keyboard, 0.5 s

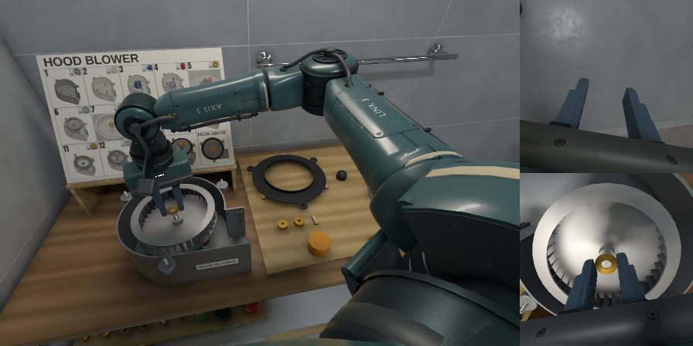R -189 377 338, 0 100 -1, -90 -1 -44, 24. L -179 916 -458, 34 90 -27, 2 -29 -96, 41. Base. Head -40 40. Camera 1312, 0 64 77, 100 0 0

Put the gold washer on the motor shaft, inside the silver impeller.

R> f4 w2 x11
